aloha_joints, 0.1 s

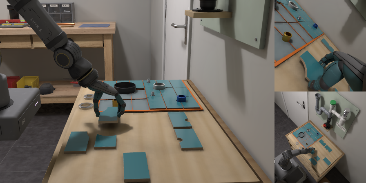R joints 58 14 46 136 5 -3 -22, 441 -53 49, 1 0 -100, 100 0 1, 51, tips 13 8 104, 17 71 105, 3 72 105. Torso joints 482. Base. Camera 482 -928 406, 5 95 -31, 100 -6 0
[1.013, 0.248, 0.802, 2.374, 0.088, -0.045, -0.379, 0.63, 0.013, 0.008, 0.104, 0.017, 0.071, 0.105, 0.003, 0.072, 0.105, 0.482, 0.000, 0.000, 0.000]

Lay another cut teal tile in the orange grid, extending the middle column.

[0.872, 0.146, 0.759, 2.349, 0.141, 0.018, -0.295, 0.45, 0.014, 0.025, 0.102, 0.017, 0.060, 0.104, 0.003, 0.066, 0.104, 0.482, 0.000, 0.000, 0.000]
